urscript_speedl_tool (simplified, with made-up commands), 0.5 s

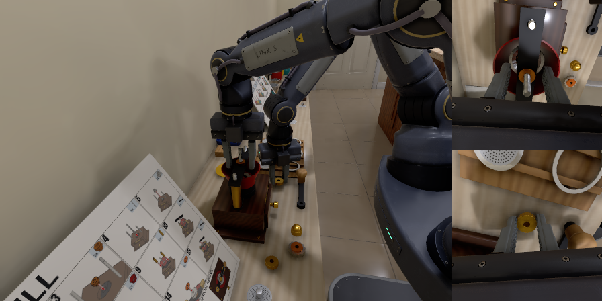R 116 468 616, 0 100 0, 99 0 10, 26. L 4 325 505, 0 100 0, 97 0 -24, 44. Base. Camera 1285, -5 50 87, 100 9 0

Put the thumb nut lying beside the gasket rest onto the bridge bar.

right: speedl(in_tool([0.000, -0.002, -0.040, 0.00, 0.00, -0.21]), a=5)
right: rq_move(215)
left: speedl(in_tool([-0.002, 0.001, -0.058, -0.01, 0.00, -0.10]), a=5)
left: rq_move(154)
set_base([0.000, 0.000, 0.000])
